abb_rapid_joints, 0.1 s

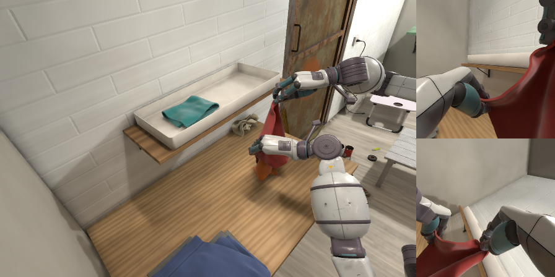R joints 98 55 -49 127 32 -57 26, 774 -149 412, 77 -1 -64, 52 58 62, 0, tips 21 50 154, 30 63 155, 7 62 154. L joints 80 21 -50 115 -7 -82 92, 830 -36 252, 65 -38 -66, -74 -50 -45, 0, tips 19 -48 154, 31 -61 155, 4 -62 154. Torso joints 373. Base. Camera 689 638 844, 36 -71 -61, -92 -37 -11
T_ROB_R: MoveAbsJ [98.5,54.8,-48.6,126.9,31.6,-56.7,25.6], vmax, fine, tool0;
T_ROB_R: g_MoveTo 0.0;
T_ROB_R: Set_thumb [21.1,49.9,153.9];
T_ROB_R: Set_index [30.1,63.0,155.0];
T_ROB_R: Set_middle [6.9,62.4,154.0];
T_ROB_L: MoveAbsJ [80.5,21.1,-49.8,115.1,-7.4,-82.5,92.2], vmax, fine, tool0;
T_ROB_L: g_MoveTo 0.0;
T_ROB_L: Set_thumb [18.6,-47.7,153.9];
T_ROB_L: Set_index [31.4,-61.3,154.5];
T_ROB_L: Set_middle [4.1,-62.0,154.3];
Set_torso [373.1];
Set_base [0.0,0.0,0.0];

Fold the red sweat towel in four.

T_ROB_R: MoveAbsJ [95.9,55.5,-46.1,128.2,28.8,-59.1,32.0], vmax, fine, tool0;
T_ROB_R: Set_thumb [25.5,86.3,136.6];
T_ROB_R: Set_index [27.8,38.9,143.3];
T_ROB_R: Set_middle [7.1,51.6,148.2];
T_ROB_L: MoveAbsJ [83.2,22.4,-50.7,114.8,-4.5,-81.5,86.9], vmax, fine, tool0;
T_ROB_L: Set_thumb [25.3,-85.5,137.0];
T_ROB_L: Set_index [28.2,-38.2,143.9];
T_ROB_L: Set_middle [6.6,-50.6,148.2];
Set_base [-0.1,0.0,0.0];
